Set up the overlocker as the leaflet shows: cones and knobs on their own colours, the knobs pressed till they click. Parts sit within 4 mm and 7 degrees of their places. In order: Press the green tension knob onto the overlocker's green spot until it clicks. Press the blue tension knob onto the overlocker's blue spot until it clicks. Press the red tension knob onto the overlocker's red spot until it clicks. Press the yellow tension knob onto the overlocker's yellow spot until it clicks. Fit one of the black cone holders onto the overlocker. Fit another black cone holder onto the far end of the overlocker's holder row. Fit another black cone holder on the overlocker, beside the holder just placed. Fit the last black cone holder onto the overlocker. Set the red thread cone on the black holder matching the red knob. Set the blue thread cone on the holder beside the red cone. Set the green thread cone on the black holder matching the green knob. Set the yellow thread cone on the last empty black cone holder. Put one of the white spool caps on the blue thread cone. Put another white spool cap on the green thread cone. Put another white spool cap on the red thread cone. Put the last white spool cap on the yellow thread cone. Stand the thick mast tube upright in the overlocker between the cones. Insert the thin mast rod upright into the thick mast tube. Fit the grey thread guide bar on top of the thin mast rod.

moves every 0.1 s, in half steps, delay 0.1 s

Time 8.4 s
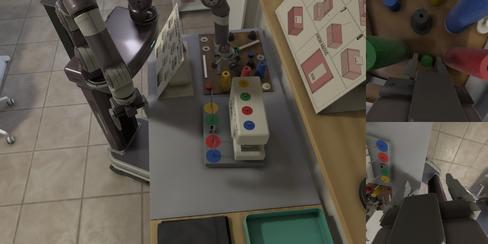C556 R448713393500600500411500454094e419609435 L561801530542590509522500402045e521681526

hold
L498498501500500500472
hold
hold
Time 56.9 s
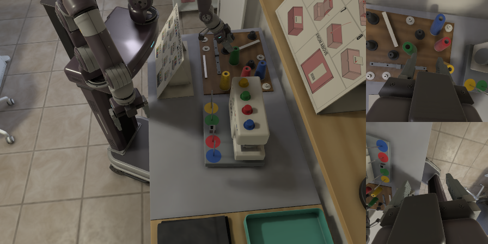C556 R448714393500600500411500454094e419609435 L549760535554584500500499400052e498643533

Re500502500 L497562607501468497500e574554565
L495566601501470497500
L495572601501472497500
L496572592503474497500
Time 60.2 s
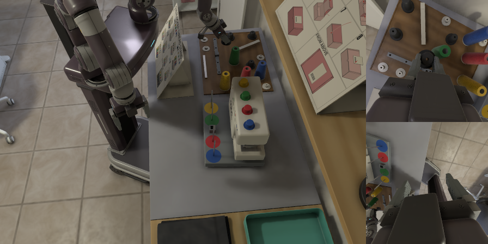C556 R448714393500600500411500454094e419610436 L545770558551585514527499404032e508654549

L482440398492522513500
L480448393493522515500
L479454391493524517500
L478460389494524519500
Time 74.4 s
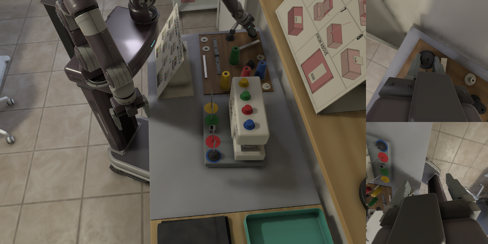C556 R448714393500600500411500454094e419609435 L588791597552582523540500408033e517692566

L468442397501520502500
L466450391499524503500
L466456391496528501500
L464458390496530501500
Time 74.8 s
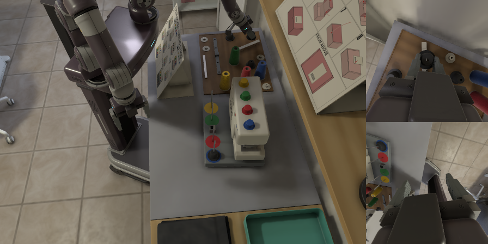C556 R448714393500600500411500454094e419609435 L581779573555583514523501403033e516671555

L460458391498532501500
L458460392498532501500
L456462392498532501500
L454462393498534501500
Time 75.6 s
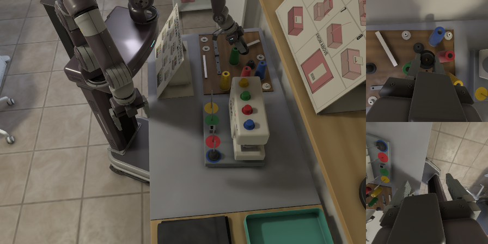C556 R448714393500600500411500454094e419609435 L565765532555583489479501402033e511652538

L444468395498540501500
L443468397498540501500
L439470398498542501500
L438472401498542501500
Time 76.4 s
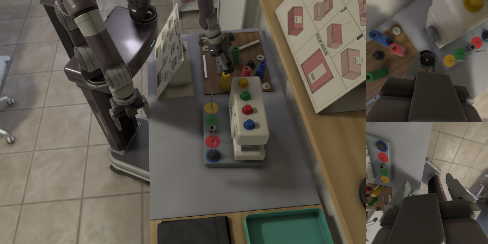C556 R448714393500600500411500454094e419609435 L541753490541583462430501428033e500639519

L431482405498540501500
L431490412498538501500
L434502419498536501500
L449514437498528501500
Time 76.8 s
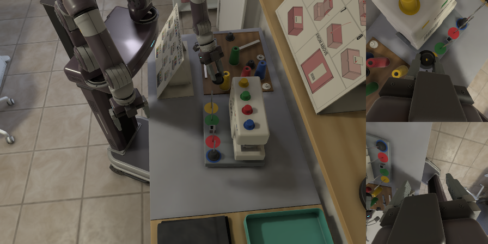C556 R448714393500600500411500454094e419609435 L526751469528583451412501452033e493636507

L470526464498516501500
L489524487
L496514499
hold
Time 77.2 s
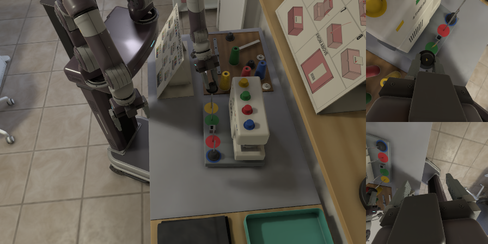C556 R448714393500600500411500454094e419609435 L522755464524582449409501459033e494640504

hold
hold
hold
hold
L499500503
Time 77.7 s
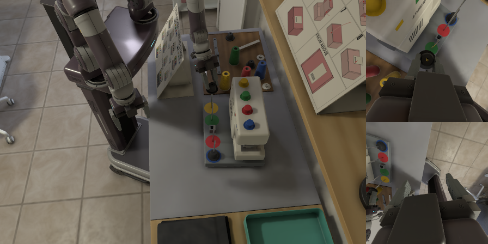C556 R448714393500600500411500454094e419609435 L522755464524582449409501459033e494640503

hold
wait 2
L499500503
L499504503
L501506502
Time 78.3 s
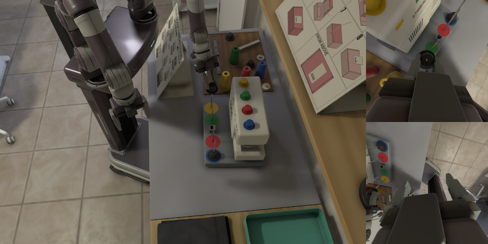C556 R448714393500600500411500454094e419609435 L522755464524582449409501459033e494640503

L501508502
L499510503
L499510503
L498510501
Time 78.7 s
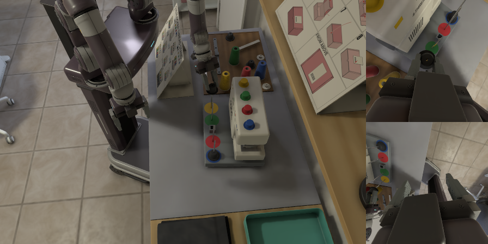C556 R448714393500600500411500454094e419609435 L522758464524582448409501459033e496643503

L498510501
L499510503
L499508503
hold
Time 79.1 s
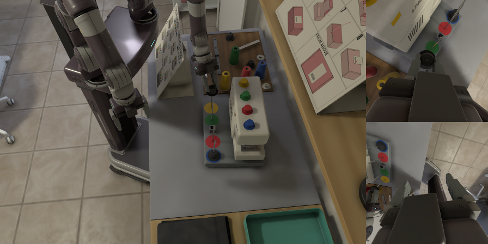C556 R448714393500600500411500454094e419609435 L522760464524582449409501459033e496645502

hold
hold
L498516501500500500507
L498536501
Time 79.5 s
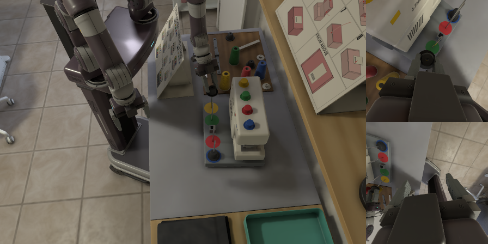C556 R448714393500600500411500454094e419609435 L522761464524582448409501459033e497645502

L499554503
L499564503
L499572503500500500500
L499574503
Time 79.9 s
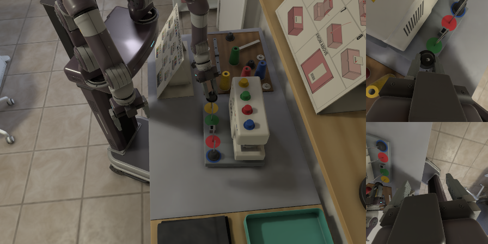C556 R448714393500600500411500454094e419609435 L522773464524582448409500459034e500655500

L499570503
L499562503
L497548503
L497532503
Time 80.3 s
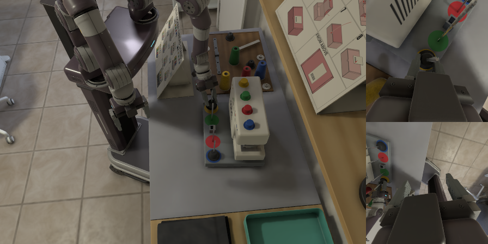C556 R448714393500600500411500454094e419609435 L522788464523583449409500459034e504670498

L498516501
hold
hold
hold
L499498503500500500518
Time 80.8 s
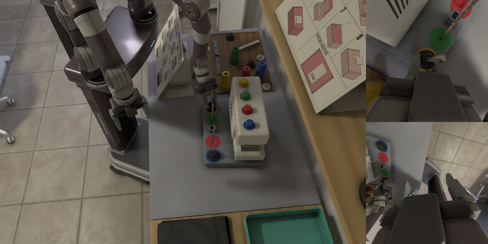C556 R448714393500600500411500454094e419609435 L522791464524582449409500459034e504674497

hold
hold
hold
L498484501
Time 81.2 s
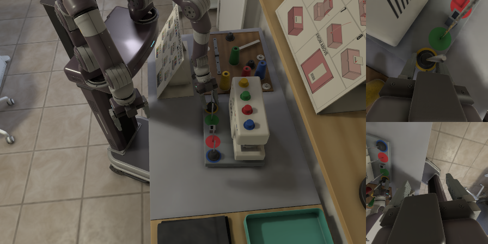C556 R448714393500600500411500454094e419609435 L522791464524582449409500459052e504674497

L498458501
L498430501
L499408503
L501392504500500500500
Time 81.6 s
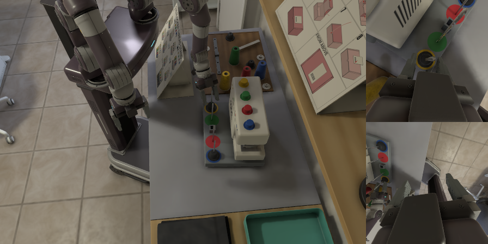C556 R448714393500600500411500454094e419609435 L522781464524582449409501459052e503666498

L503386509500498500500
L509386520501492502500
L514392533501486504500
L523398549503480503500
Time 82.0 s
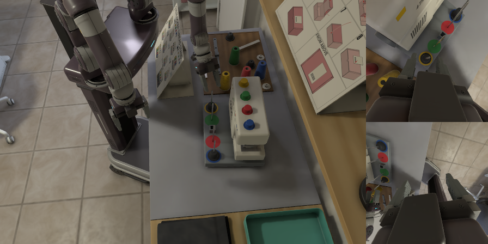C556 R448714393500600500411500454094e419609435 L523758467525583450411500455052e497645503

L530412568505474502500
L535432581506468504500
L540452590506462504500
L539472594508460504500
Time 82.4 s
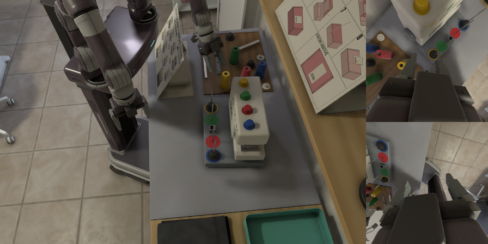C556 R448714393500600500411500454094e419609435 L531740484533585460423500436052e489626517

L537486595508460504500
L535496594508460506500
L534502592510460505500
L532510593510460505500
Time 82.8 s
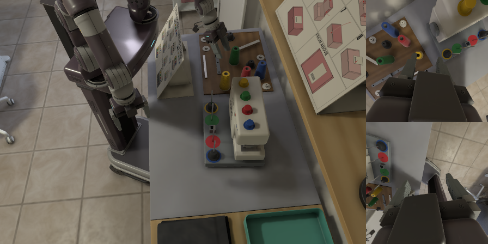C556 R448714393500600500411500454094e419609435 L537739501539588473441501419052e489624522

L528516594508460504500
L527520595508460504500
L527522596508460506500
L526526599508460506500
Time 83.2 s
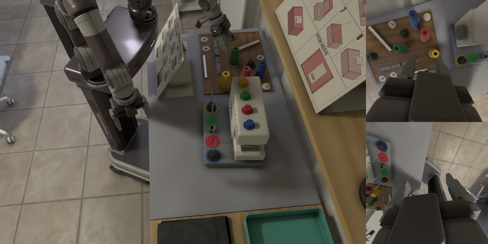C556 R448714393500600500411500454094e419609435 L543743520541590488466503406052e491627529

L525532601508460504500
Re500498500 L524536604504460501500e472566535
L523540608501460496500
L521542614499462492500
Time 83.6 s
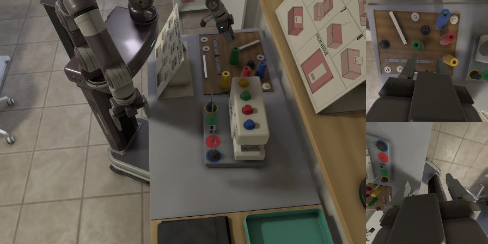C556 R448714393500600500411500454094e419609435 L548751540540591503493506400052e491636535

L521544615500464489500
L519550616500464487500
L517554615500464487500
L513556610502468487500
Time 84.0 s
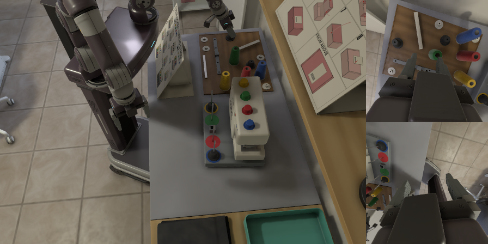C556 R448714393500600500411500454094e419609435 L553761562545589512519504402052e492648544

L512558606502470487500
L508562603502472489500
L505566600502472489500
L504568592503476490500
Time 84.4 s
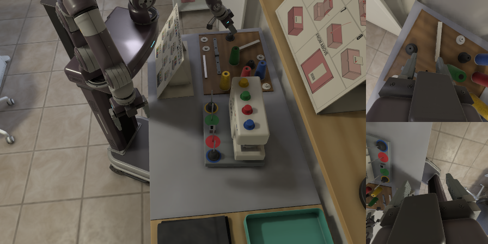C556 R448714393500600500411500454094e419609435 L556774583548585522539501408052e497662555

L502566580502480493500
L500560559502486495500
L497548535501492497500
L498530513501496497500
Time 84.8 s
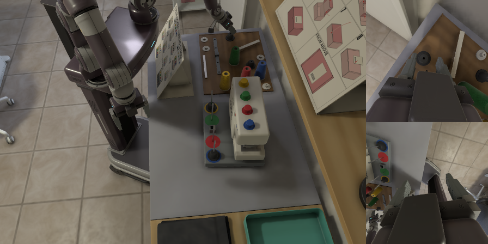C556 R448714393500600500411500454094e419609435 L557787598549583528550500413052e500677564

L498512505
hold
hold
hold
hold
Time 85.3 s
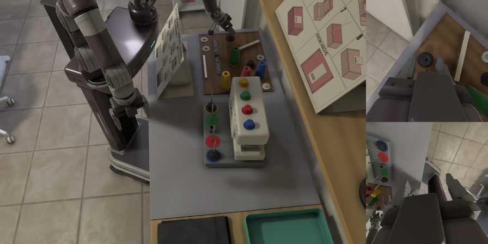C556 R448714393500600500411500454094e419609435 L556790599549582529551500414052e500681565

hold
L499498498
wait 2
L497496499
hold
L497500499
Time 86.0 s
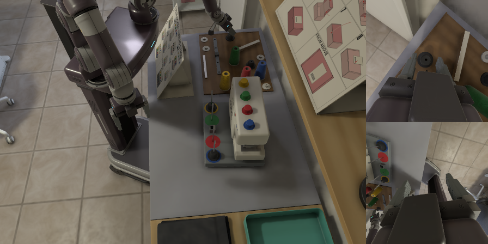C556 R448714393500600500411500454094e419609435 L556790599549582529551500414052e500681565

L497516499
L498532501501500502500
L497540499
L497536499
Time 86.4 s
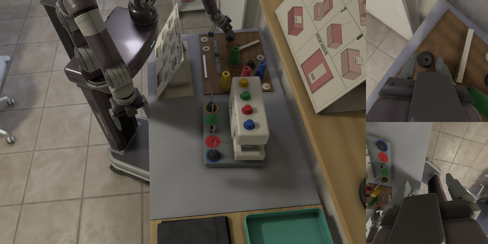C556 R448714393500600500411500454094e419609435 L556795599548583529551501414052e501684565

L497522499
hold
hold
hold
L497498499500500500476
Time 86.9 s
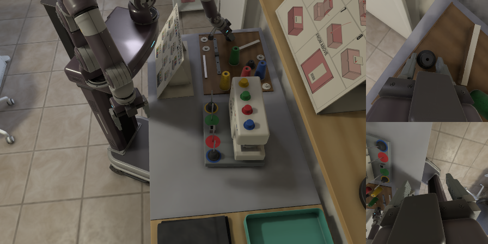C556 R448714393500600500411500454094e419609435 L556799599548583529551501414052e501689566

hold
hold
hold
L500492500
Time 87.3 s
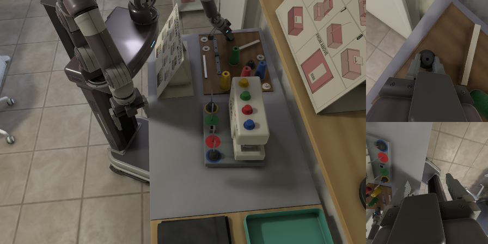C556 R448714393500600500411500454094e419609435 L556799599548583529551501414034e501689566

L499472496500500500493
L496446489500500500504
L490428465496504501500
L485420439495508504500
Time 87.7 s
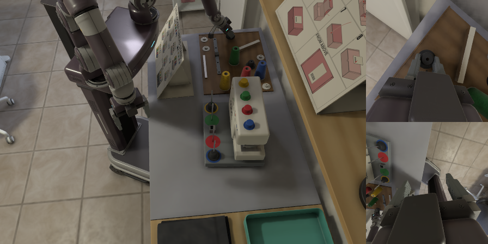C556 R448714393500600500411500454094e419609435 L556794598548583529551501414034e501684565

L481424420493510505500
L478432408492512507500
L476440400491514510500
L475446397491514510500
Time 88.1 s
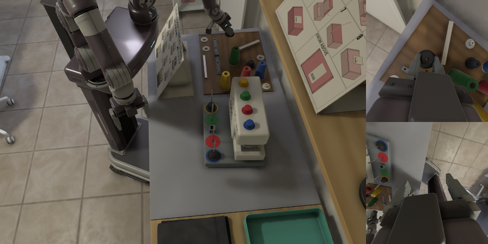C556 R448714393500600500411500454094e419609435 L552777581547586522545498410034e497663554

L474450395491516510500
L474454390491518512500
L474456388489520512500
Re500502500 L473458387490520514500e489448449
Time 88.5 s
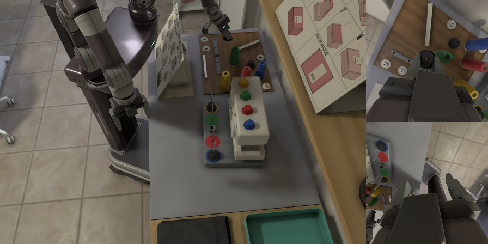C556 R448714393500600500411500454094e419609435 L547767559542590512534496406034e493651544

Re500504500 L471460387492520513500e501446449
Re498504501 L471462385493522511500e507446447
Re499504503 L472464385496524506500e497454444
Re499504503 L474466384496524501500e490462440
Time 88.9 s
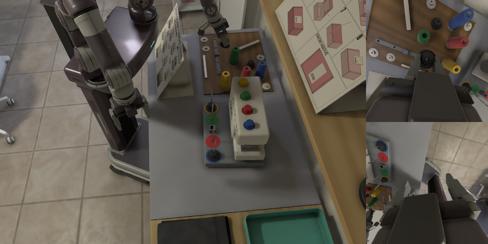C556 R448714393500600500411500454094e419609435 L542760539536593503523494403034e493642536

L476468381501522497500
L476466383506522492500
L475468386507522489500
L476470388507522489500
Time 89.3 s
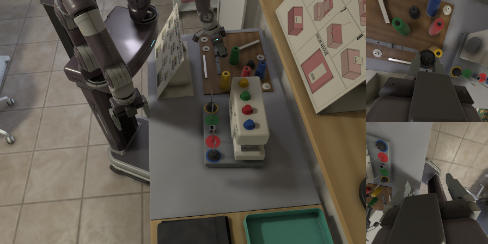C556 R448714393500600500411500454094e419610436 L537753516538592499507496400034e492634522

L476474388504522488500
L478476387502520489500
L477478385502520489500
L474480384500522489500
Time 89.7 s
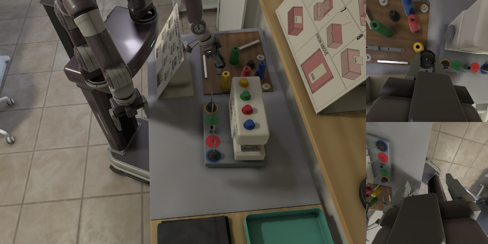C556 R448714393500600500411500454094e419610436 L531747490546589496491500400034e486630503

L474484384498522488500
L475490386497520491500
L474498384495520493500
L475508386495520493500
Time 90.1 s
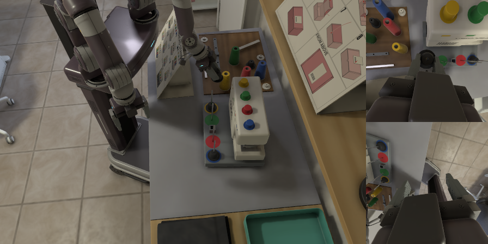C556 R448714393500600500411500454094e419610436 L527745469551585490479501402034e481630493

Re504494494 L478524400495518493500e484518467
Re504496494 L481540422494514496500e489548455
L488544453
L493540481497504499500
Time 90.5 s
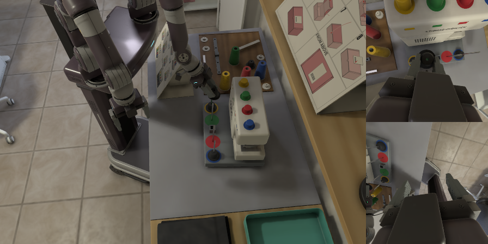C556 R448714393500600500411500454094e419609435 L522749448553583482468500405034e478638482

L497522497
L499508503500502500500
L499498503
hold
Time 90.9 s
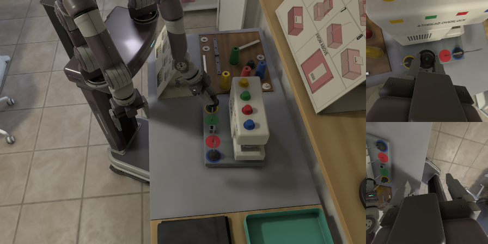C556 R448714393500600500411500454094e419609435 L522755446553583481466500406034e478643479

hold
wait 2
L499500504
hold
hold
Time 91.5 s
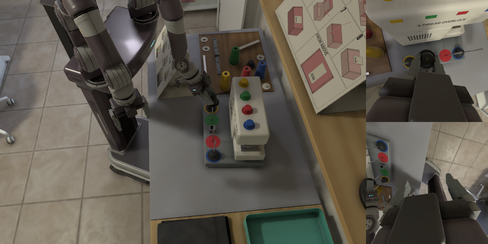C556 R448714393500600500411500454094e419609435 L521755446553583481466500406034e478643479

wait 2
L499502504
L499506504
L499510503
L499510503
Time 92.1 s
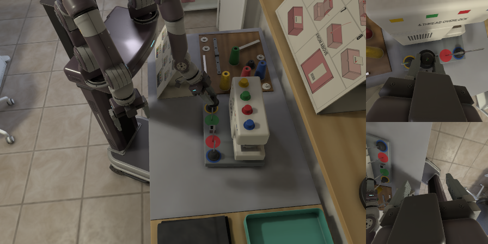C556 R448714393500600500411500454094e419609435 L522756446553583481466500406034e478644479

L499510503
L499510503
L499510503
L499508503
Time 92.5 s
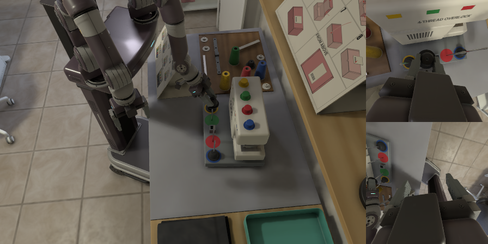C556 R448714393500600500411500454094e419609435 L521759446553583481466500406034e479646478

L499506503
hold
L499500503
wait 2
L501516502500500500507
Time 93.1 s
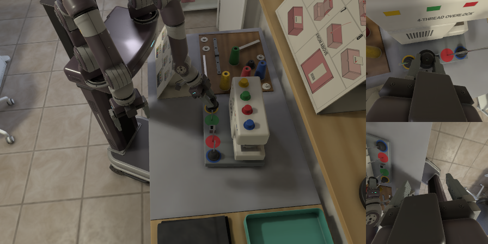C556 R448714393500600500411500454094e419609435 L521760446553583481466500406034e479647478

L501536502
L501554502
L498564501
L499572503
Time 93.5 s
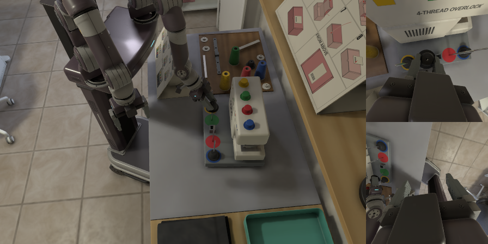C556 R448714393500600500411500454094e419609435 L522767446553583481466500406034e480653476

L499574503
L499572503
L498562501
L498548501
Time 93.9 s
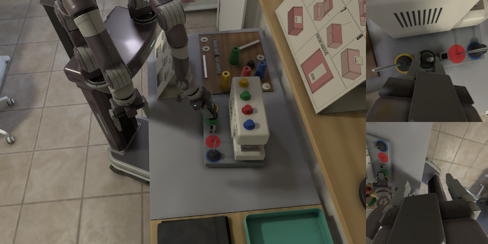C556 R448714393500600500411500454094e419609435 L522783446553583481466500406034e482668472

L499532503
L499516503
hold
hold
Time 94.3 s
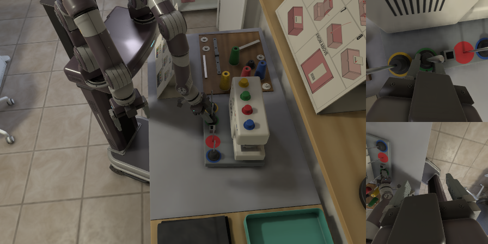C556 R448714393500600500411500454094e419609435 L522791446553583481466500406034e483676471

L499498503500500500518
hold
L499498503
hold
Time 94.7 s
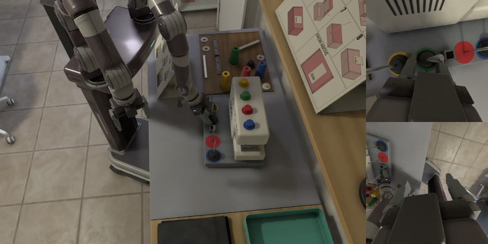C556 R448714393500600500411500454094e419609435 L522791446553583481466500406052e483676471

L497494503
L486476507498502501500
L474454516
L459436529502502506500
L450424545504502511500
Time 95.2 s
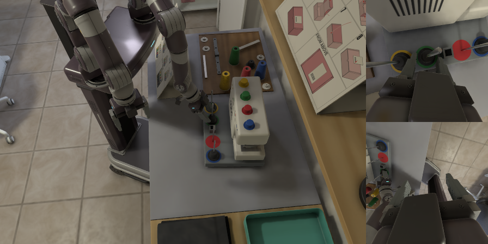C556 R448714392500600500411500454094e419609435 L519786447552583480465499406052e481671472

L457414559504500518500
L475414568505496520500
L505418570505490520500
L533424571507486519500
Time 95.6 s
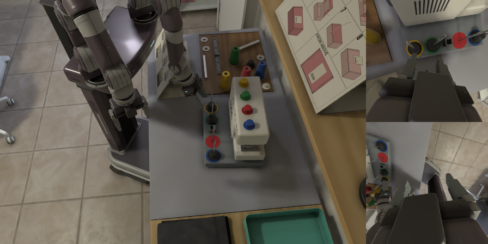C556 R448714393500600500411500454094e419609435 L511769458544588482465498406052e479650480

L559438573506482513500
L576456573504476505500
L587476573499474496500
L591492574495474491500
